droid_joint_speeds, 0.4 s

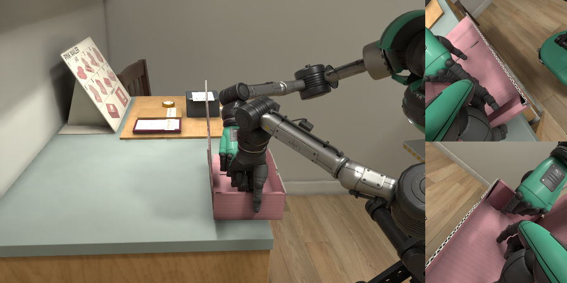R joints 64 33 -62 84 90 -70 -50, 509 -44 866, 0 1 -100, 0 100 1, 51, tips 14 2 124, 15 91 125, 6 43 72, -10 40 65, -22 39 59. L joints 60 29 -52 91 69 -93 -43, 490 97 882, 1 33 -94, 1 94 33, 14, tips 15 -28 124, 15 -69 125, 7 -44 66, -10 -41 59, -22 -41 54. Torso joints 253. Base. Camera 609 906 1347, -3 -93 -36, -100 3 1

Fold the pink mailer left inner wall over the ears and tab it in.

[0.00, 0.00, 0.00, 0.00, 0.00, 0.00, 0.00, 0.51, 0.000, 0.000, 0.000, 0.000, 0.000, 0.000, 0.000, 0.000, 0.000, 0.000, 0.000, 0.000, 0.000, 0.000, 0.000, 0.02, 0.00, -0.03, 0.01, -0.04, -0.03, 0.02, 1.00, 0.010, -0.086, -0.038, 0.015, 0.090, -0.039, 0.000, 0.001, -0.001, 0.000, 0.001, -0.003, 0.002, 0.000, -0.001, 0.000, 0.000, 0.000, 0.000]
